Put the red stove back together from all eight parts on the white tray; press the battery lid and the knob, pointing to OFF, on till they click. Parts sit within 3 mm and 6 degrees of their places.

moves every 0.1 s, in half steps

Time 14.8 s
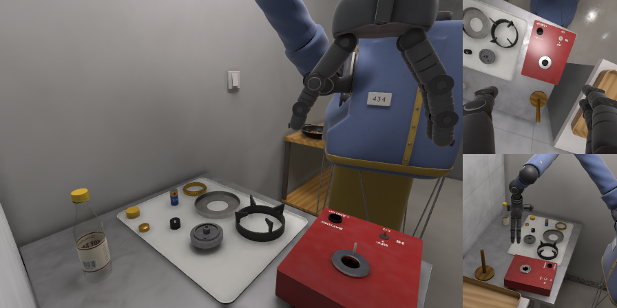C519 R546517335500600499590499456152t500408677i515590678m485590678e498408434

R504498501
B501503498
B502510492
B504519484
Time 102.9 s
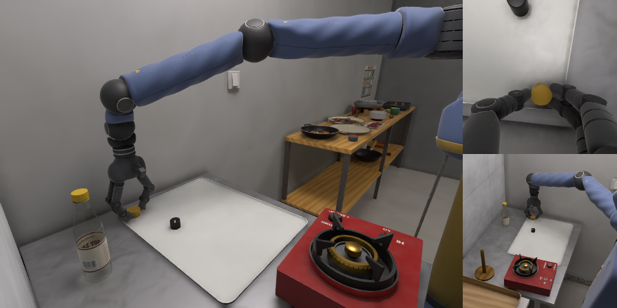C519 R420603418500600500435500424031t500473676i515527677m485527678e520478453

Rt500525490m500480493
Rt500525490i500480493m500480493
hold
hold
R508486500
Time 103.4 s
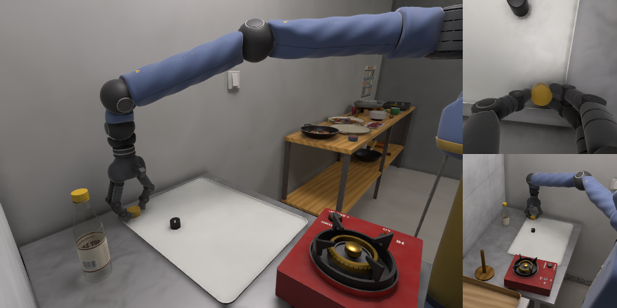C519 R420603418500600500435500424029t500474675i515526677m485526677e520478453

R517476498
R541472492500498500500
R568472484500496500500
R587474481500490500500
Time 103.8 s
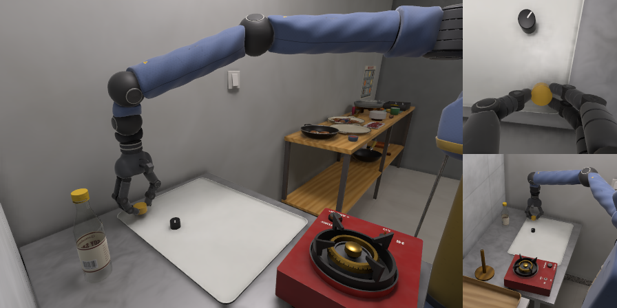C519 R426599417500600500436500423029t500474675i515526677m485526677e521472464

R599476476500484498500
R605478475500478498500e516476560
R603480475499474498500e514478549
R603480477499472498500e514480543
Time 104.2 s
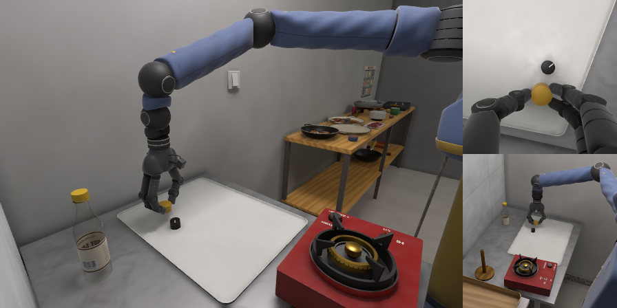C519 R450594411499600500449500414029t500474675i515526677m485526677e525466480

R603480475499470498500
R605482475501468496500
R603480475501470496500
R601480474499470498500
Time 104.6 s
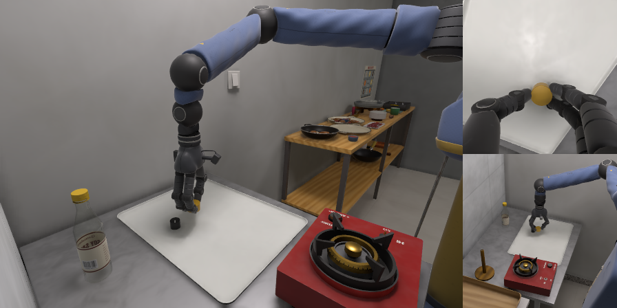C519 R473590405499600500470500405029t500474675i515526677m485526677e529462489

R603480475499468498500e509488521
R603480475500468498500e506486510
R601482474500470498500e504490507
R601482474501470496500e503492505
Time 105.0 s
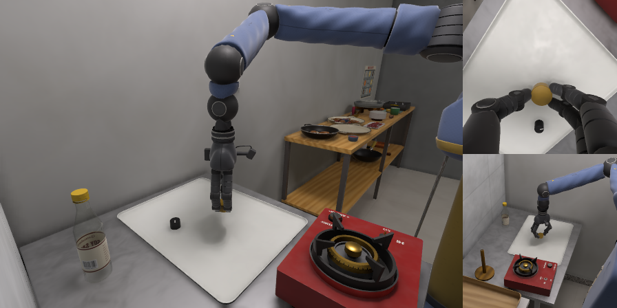C519 R495586400499600500494500400029t500474675i515526677m485526677e531458494

R601480476501470496500e501492502
R603480477500470498500e500492498
R601480474500470498500e498492491
R601482474500468498500e497492489
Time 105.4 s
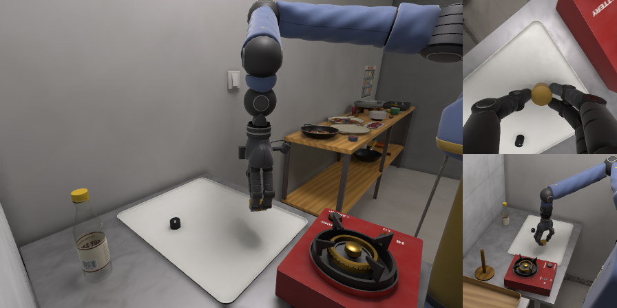C519 R515583395499600500514500401029t500474675i515526677m485526677e531456493

R601482474500468498500e494492482
R603480475500470498500e493490480
R601482474500472498500e491490471
R601482474500476498500e489490468
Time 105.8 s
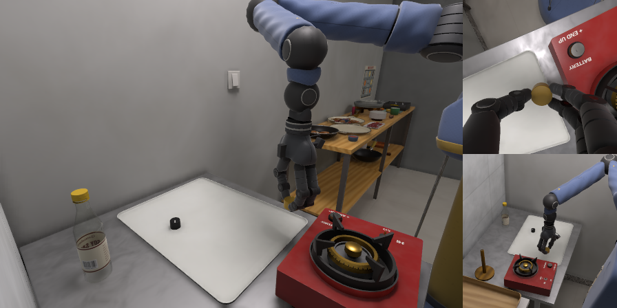C519 R540579389499600500539501408029t500474675i515526677m485526677e529453487

R599484476500482498500e489490462
R588488479500488498500e489494462
R573490481500492498500e489498468
R551496486e492500475
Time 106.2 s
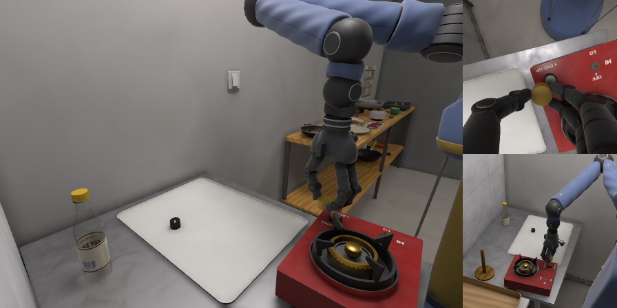C519 R559576384499600500549501413029t500474675i515526677m485526677e527450477

R533500492e495502486
R518502494
R511502499499500498500
R506500500
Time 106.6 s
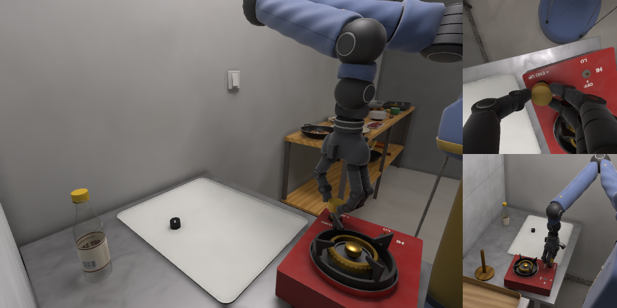C519 R564577383499600500549500413029t500474675i515526677m485526677e526450474

hold
hold
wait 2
R500498498
hold
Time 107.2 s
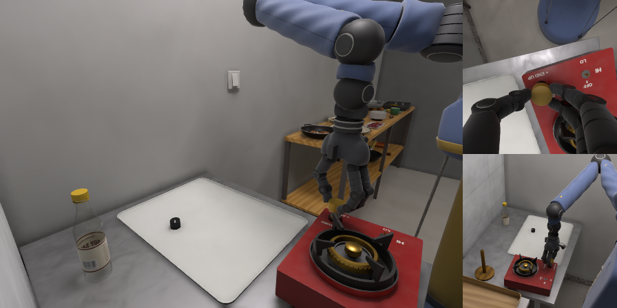C519 R564577383500600500549500413029t500474675i515526677m485526677e526451474

hold
hold
R502506499
R503514497
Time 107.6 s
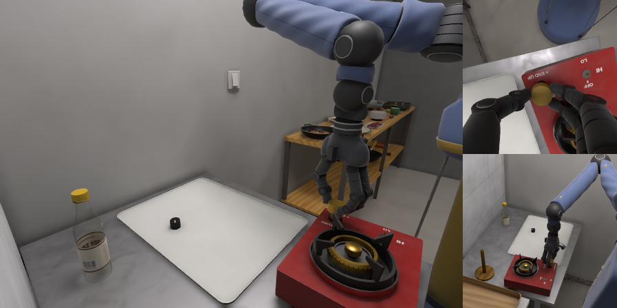C519 R564579382500600500549500413029t500474675i515526677m485526677e526451474

R503514497
R502512499
R502512499
R502512499
